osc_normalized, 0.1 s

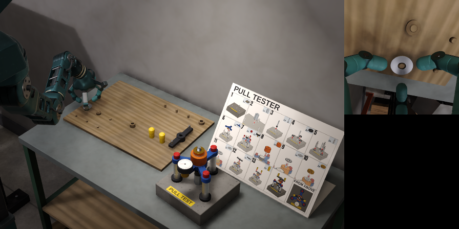R 562 245 33, 0 0 -100, -97 26 0, 48, tips 0 -32 136, 28 16 136, -28 16 136. Base. Camera -565 -1063 1271, 63 49 -61, 61 -80 -1

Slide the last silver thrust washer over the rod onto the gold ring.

[0.000, 0.000, -0.030, 0.000, 0.000, 0.000, 0.36, 0.000, 0.000, 0.000, 0.000, 0.000, 0.000, 0.000, 0.000, 0.000, 0.000, 0.000, 0.000]
